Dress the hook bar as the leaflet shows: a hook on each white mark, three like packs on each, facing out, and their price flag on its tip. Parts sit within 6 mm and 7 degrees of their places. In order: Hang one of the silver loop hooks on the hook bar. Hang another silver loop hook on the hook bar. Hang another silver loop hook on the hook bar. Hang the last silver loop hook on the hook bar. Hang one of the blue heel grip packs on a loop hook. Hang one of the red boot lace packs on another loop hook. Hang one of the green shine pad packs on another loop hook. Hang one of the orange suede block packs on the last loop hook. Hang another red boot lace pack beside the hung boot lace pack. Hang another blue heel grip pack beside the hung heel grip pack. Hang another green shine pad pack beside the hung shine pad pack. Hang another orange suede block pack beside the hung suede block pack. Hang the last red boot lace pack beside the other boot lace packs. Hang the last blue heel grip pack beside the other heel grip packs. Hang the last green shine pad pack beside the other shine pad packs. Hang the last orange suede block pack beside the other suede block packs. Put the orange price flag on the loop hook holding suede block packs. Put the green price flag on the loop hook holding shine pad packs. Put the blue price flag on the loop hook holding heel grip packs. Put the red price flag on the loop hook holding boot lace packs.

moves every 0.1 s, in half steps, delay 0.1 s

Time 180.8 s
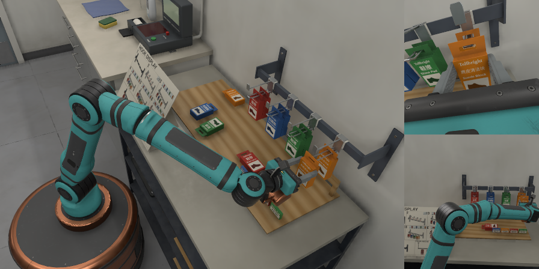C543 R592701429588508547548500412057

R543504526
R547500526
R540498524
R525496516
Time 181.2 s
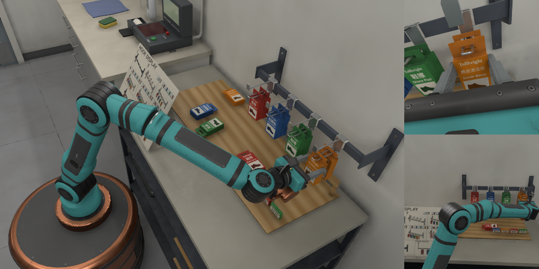C543 R600703434588508548548500412057

R511498508
hold
hold
hold
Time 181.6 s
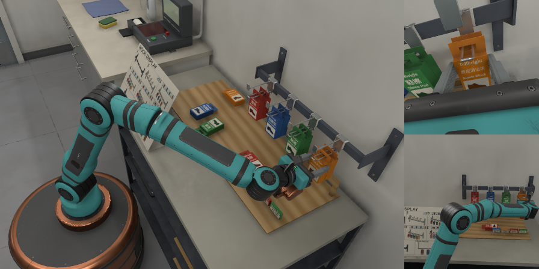C543 R603703435588508547548500412057

R498496499500500500512
hold
hold
hold
R494496499
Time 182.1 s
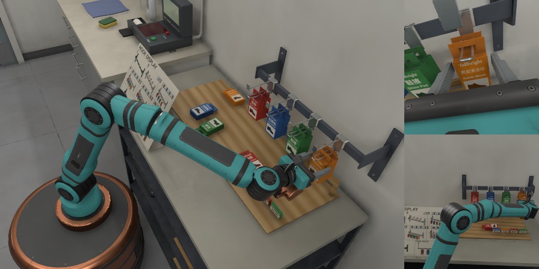C543 R603703435588508547548500412069

R487496495
R476496489
R457496479
R438502476496498500500
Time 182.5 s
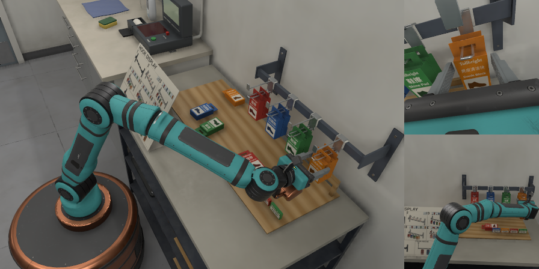C543 R601703434588508547548500412069

R419522502472486510500
R409548542444470520503
R404568584421456526500
R402580608413448528500
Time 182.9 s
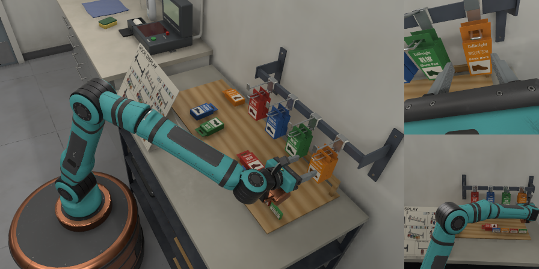C543 R589706434584519552554490416071

R400580620411442528500
R399576625412438527500
R399576623411434524500
R403574621412432521500
